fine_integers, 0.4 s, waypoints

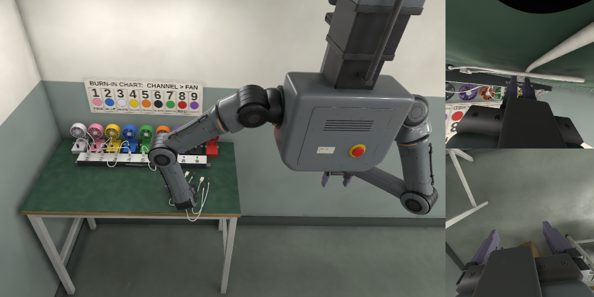R 219 -235 126, 0 0 -100, 0 -100 0, 94. L 296 535 20, 68 48 -55, -57 82 0, 15. Base. Camera -762 420 1133, 77 -9 -63, -7 -100 7
21893,-23468,12634,-31410,5,-17,9400,29643,53538,1994,-6534,20714,3558,1479,0,0,0

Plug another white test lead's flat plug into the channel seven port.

21885,-23460,12644,-31410,4,-17,9400,29883,52241,5092,-4548,21088,2413,0,1,-4,0
